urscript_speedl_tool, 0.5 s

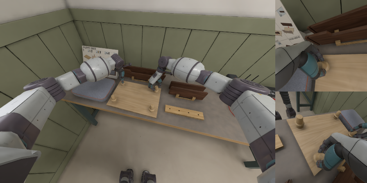R 172 628 578, 29 96 6, -92 30 -25, 29, tips 21 33 153, 33 82 154, 9 84 155. L -153 631 675, 5 96 -29, 24 -29 -93, 32, tips 22 -33 153, 33 -84 154, 9 -87 155. Base. Head 5 50. Camera 1526, 0 77 64, 100 0 0

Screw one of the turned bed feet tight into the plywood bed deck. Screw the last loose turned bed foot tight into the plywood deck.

speedl(in_tool([-0.003, 0.000, 0.002, -0.01, 0.51, 1.63]), a=5) # right
rq_move(224) # right
set_thumb([0.003, 0.012, -0.004]) # right
set_index([0.000, -0.006, -0.001]) # right
set_middle([0.000, -0.005, -0.002]) # right
speedl(in_tool([0.001, 0.000, 0.000, 0.01, -0.49, 1.62]), a=5) # left
rq_move(218) # left
set_thumb([0.001, -0.008, -0.002]) # left
set_index([0.000, 0.002, 0.000]) # left
set_middle([0.001, 0.004, -0.001]) # left
set_base([0.000, 0.000, 0.000])
set_head([0.00, 0.00])
